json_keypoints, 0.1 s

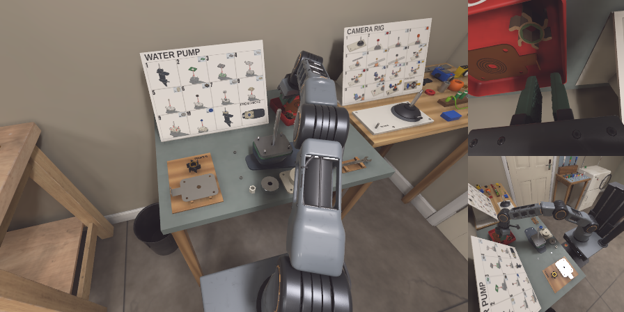R 698 -239 74, 39 6 -92, -14 99 0, 16. Base. Head -14 49. Camera 17 146 590, 64 -16 -75, -25 -97 0
{"arm": {"points": [651.0, -245.8, 183.9, 700.9, -256.6, 73.8, 695.9, -221.2, 73.9]}, "base": [0.0, 0.0, 0.000], "head": [-0.249, 0.848]}

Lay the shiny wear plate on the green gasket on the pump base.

{"arm": {"points": [628.4, -209.6, 221.8, 674.3, -224.9, 109.9, 668.8, -183.0, 109.9]}}
